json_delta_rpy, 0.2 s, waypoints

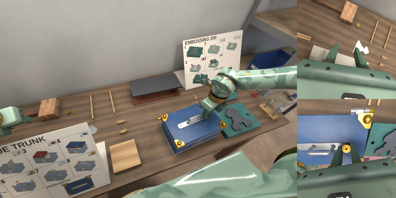R 332 -394 958, -1 0 -100, 25 -97 0, 22. L 475 312 1072, 49 5 -87, 10 -99 0, 44. Base. Camera 100 -26 1502, 59 -21 -78, -34 -94 0

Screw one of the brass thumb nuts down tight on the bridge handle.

{"right": {"position": {"x": 1.2, "y": -0.5, "z": -1.3}, "rotation": {"roll": -0.1, "pitch": -0.5, "yaw": -28.6}, "grip": 0.00}, "left": {"position": {"x": 0.3, "y": 0.1, "z": -0.1}}, "base": {"forward": -0.1, "left": 0.1, "turn_left": 0.0}}
